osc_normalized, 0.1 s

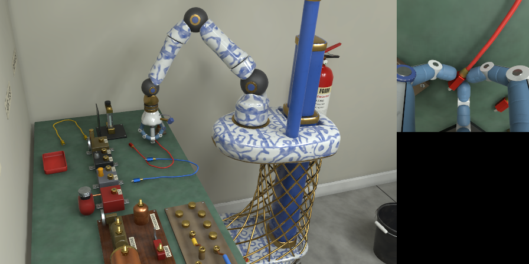R 464 -109 829, 0 0 -100, 90 44 0, 14, tips 0 -18 133, 11 7 131, -11 8 131. Base. Camera 641 1475 1750, -21 -85 -48, -97 22 2

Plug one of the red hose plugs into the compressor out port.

[0.001, 0.000, 0.026, 0.000, 0.000, 0.000, 1.00, 0.000, 0.000, 0.000, 0.000, 0.000, 0.000, 0.000, 0.000, 0.000, 0.000, 0.000, 0.000]
